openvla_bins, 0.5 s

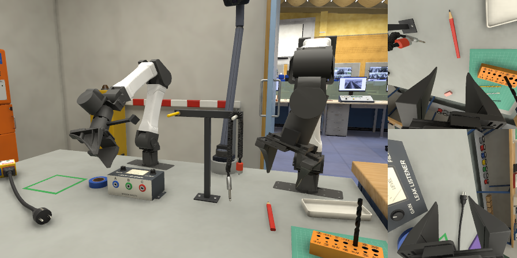R -259 83 758, -2 78 -63, -26 -61 -75, 67. L 203 104 600, -30 93 23, 77 37 -52, 65. Camera 336, 0 -98 -17

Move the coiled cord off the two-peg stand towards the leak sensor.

149 131 100 90 70 152 219 121 120 136 174 73 138 207
